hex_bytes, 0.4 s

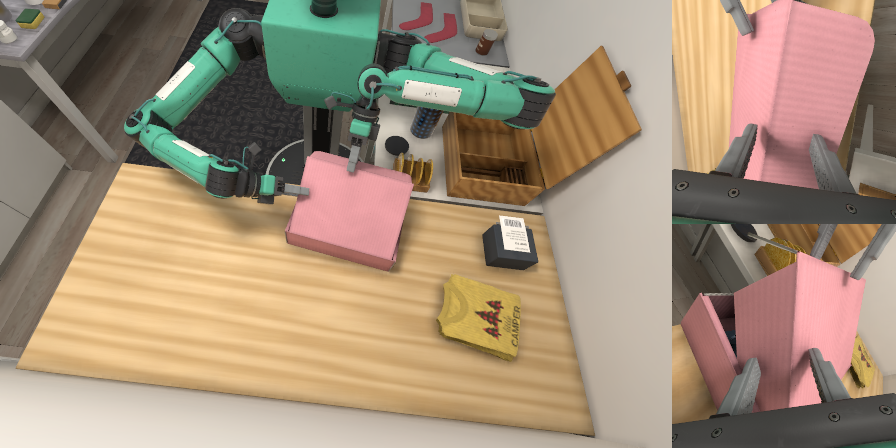R -49 744 479, 88 44 15, 46 -78 -41, 52. L 94 680 539, -14 87 -48, 22 49 84, 55. Base. Camera 888, 6 89 46, 100 -7 0

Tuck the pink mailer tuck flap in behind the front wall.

80080080080080080087D80681F84E8007F580F7E9800800800
